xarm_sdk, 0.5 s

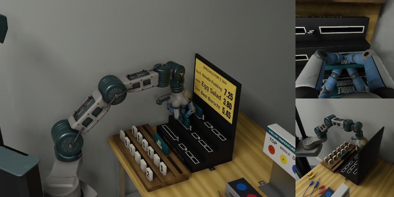R 666 -216 113, 26 -6 -96, 96 16 24, 20, tips 0 -19 156, 19 0 156, 0 19 156, -19 0 156. Base. Camera -805 -851 1101, 76 42 -49, 49 -87 0
arm.set_servo_cartesian([665.9, -216.4, 113.1, 165.8, 5.7, 97.9])
arm.set_gripper_position(104)
arm.move_thumb(0.0, -19.2, 156.5)
arm.move_index(19.3, 0.0, 155.8)
arm.move_middle(0.0, 19.3, 155.8)
arm.move_ring(-19.1, 0.0, 156.2)
base.move(0.0, 0.0, 0.0)

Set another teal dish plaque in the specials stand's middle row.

arm.set_servo_cartesian([666.8, -217.1, 106.6, 165.8, 5.7, 97.9])
arm.set_gripper_position(24)
arm.move_thumb(0.0, -13.4, 154.0)
arm.move_index(9.9, 0.0, 151.6)
arm.move_middle(2.0, 12.2, 152.1)
arm.move_ring(-10.6, 0.0, 152.3)
